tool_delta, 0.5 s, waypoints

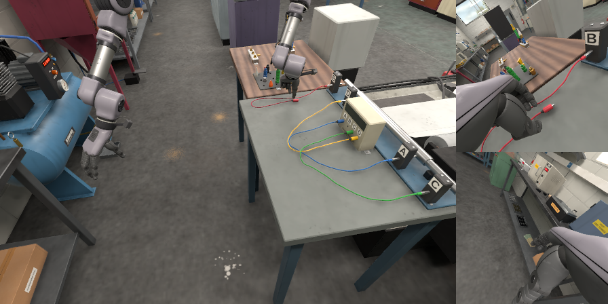R -460 602 572, -2 100 -3, -60 -3 -80, 96, tips 15 -12 123, 26 105 124, 5 106 125, -16 106 122, -40 102 103. L 273 638 1028, 11 99 0, 2 0 -100, 27, tips 15 -26 124, 22 -68 125, 5 -68 125, -11 -40 66, -27 -38 60. Base. Camera 702, -4 70 71, 100 6 0

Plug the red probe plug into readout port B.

R500500500 L499475522500500500500t500500500i500499499m500500500r500500500l500500500 B500500500
